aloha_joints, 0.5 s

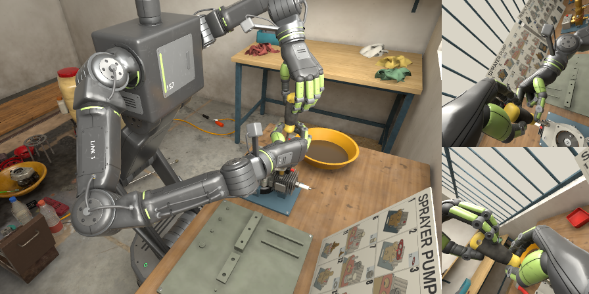R joints 36 43 -41 105 120 -36 30, 459 -34 1086, -33 94 -3, 94 33 -5, 20, tips 16 29 124, 25 64 125, 6 65 125, -10 43 56, -22 42 51. L joints 118 25 -98 104 91 -59 44, 455 -29 1150, 0 0 -100, -76 65 0, 30, tips 15 -24 124, 21 -69 126, 4 -69 125, -13 -67 122, -28 -66 109. Torso joints 453. Base. Camera 604 -639 1476, -40 70 -60, 87 48 -2
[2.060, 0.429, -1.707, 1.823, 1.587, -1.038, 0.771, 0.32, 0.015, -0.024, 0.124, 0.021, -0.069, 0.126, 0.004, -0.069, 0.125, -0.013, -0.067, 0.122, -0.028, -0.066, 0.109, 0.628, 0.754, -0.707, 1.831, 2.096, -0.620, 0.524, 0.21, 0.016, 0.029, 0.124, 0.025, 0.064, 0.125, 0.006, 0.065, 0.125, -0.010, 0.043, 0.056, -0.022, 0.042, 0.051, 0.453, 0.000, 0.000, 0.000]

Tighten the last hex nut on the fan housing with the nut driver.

[2.061, 0.431, -1.706, 1.824, 1.590, -1.040, 0.769, 0.11, 0.016, -0.044, 0.119, 0.020, -0.056, 0.122, 0.004, -0.062, 0.123, -0.013, -0.062, 0.122, -0.028, -0.065, 0.109, 0.628, 0.755, -0.706, 1.830, 2.097, -0.621, 0.524, 0.06, 0.018, 0.050, 0.117, 0.022, 0.053, 0.122, 0.006, 0.055, 0.121, -0.010, 0.042, 0.056, -0.021, 0.042, 0.051, 0.453, 0.000, 0.000, 0.000]
